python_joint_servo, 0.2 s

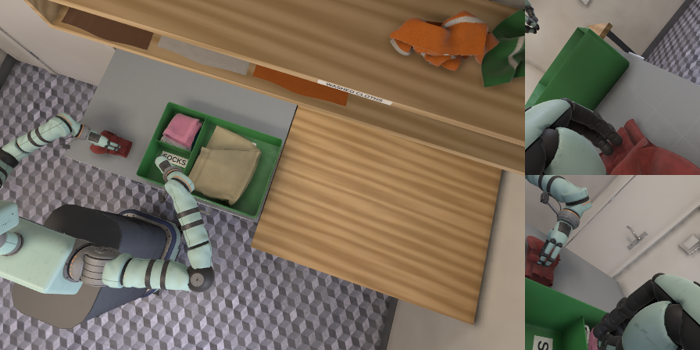R joints 25 87 -9 122 123 -50 -12, 457 -245 973, 17 26 -95, 52 79 31, 0, tips 10 36 102, 18 41 105, 3 42 106. L joints 45 39 -34 104 101 -81 -19, 471 62 813, 8 -14 -99, -1 99 -14, 33, tips 13 -16 105, 18 -62 105, 4 -62 105. Torso joints 190. Base. Camera 322 -680 2073, 19 7 -98, 34 -94 0
right.servo_j([0.440, 1.520, -0.153, 2.127, 2.152, -0.876, -0.206])
right.gripper.move(0.000)
right.move_thumb(0.010, 0.036, 0.102)
right.move_index(0.018, 0.041, 0.105)
right.move_middle(0.003, 0.042, 0.106)
left.servo_j([0.789, 0.673, -0.591, 1.810, 1.761, -1.408, -0.329])
left.gripper.move(0.033)
left.move_thumb(0.013, -0.016, 0.105)
left.move_index(0.018, -0.062, 0.105)
left.move_middle(0.004, -0.062, 0.105)
torso.move(0.190)
base.move(0.000, 0.000, 0.000)

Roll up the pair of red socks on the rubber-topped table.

right.move_thumb(0.009, 0.038, 0.102)
right.move_index(0.018, 0.039, 0.105)
right.move_middle(0.003, 0.040, 0.104)
left.servo_j([0.788, 0.679, -0.574, 1.806, 1.803, -1.406, -0.352])
